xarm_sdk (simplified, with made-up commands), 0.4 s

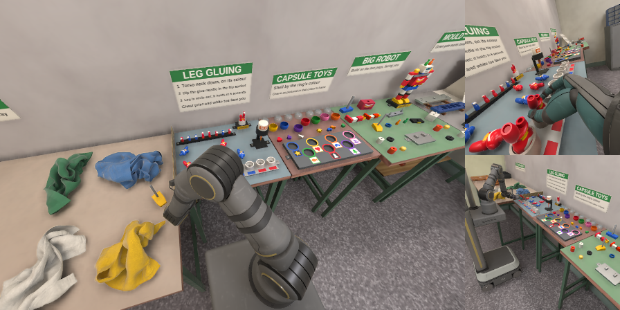R 468 142 844, 91 -4 -40, 0 -100 10, 15, tips 15 20 105, 13 58 105, 6 37 56. Base. Head -15 48. Camera 16 139 1442, 65 -17 -74, -26 -97 0
arm.set_servo_cartesian([467.5, 142.1, 843.6, 166.6, -65.4, 12.3])
arm.set_gripper_position(155)
arm.move_thumb(14.8, 20.1, 104.9)
arm.move_index(12.6, 58.2, 105.4)
arm.move_middle(5.7, 36.6, 56.1)
base.move(0.0, 0.0, 0.0)
head.move(-15.1, 48.1)

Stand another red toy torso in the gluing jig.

arm.set_servo_cartesian([467.6, 142.2, 843.6, 166.5, -65.4, 12.4])
arm.set_gripper_position(241)
arm.move_thumb(12.8, 14.1, 104.9)
arm.move_index(12.6, 62.5, 105.4)
arm.move_middle(5.7, 36.6, 60.8)
base.move(0.2, -0.1, 0.0)
